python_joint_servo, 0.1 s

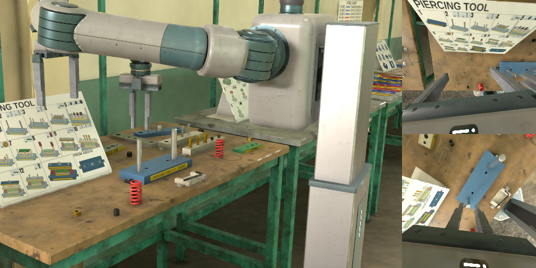R joints 82 18 -83 106 -96 96 -18, 538 -1 181, 0 1 -100, -96 -27 0, 34. L joints 100 41 -90 92 98 -97 51, 648 259 299, 0 0 -100, 0 -100 0, 128. Torso joints 742. Base. Camera -373 1412 579, 43 -87 -24, -90 -44 3
right.servo_j([1.438, 0.307, -1.443, 1.848, -1.674, 1.679, -0.321])
right.gripper.move(0.034)
left.servo_j([1.746, 0.720, -1.563, 1.606, 1.705, -1.688, 0.896])
left.gripper.move(0.128)
torso.move(0.742)
base.move(0.000, 0.000, 0.000)

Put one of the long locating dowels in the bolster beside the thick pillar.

right.servo_j([1.452, 0.444, -1.419, 1.898, -1.641, 1.691, -0.406])
left.servo_j([1.746, 0.719, -1.563, 1.606, 1.705, -1.689, 0.897])
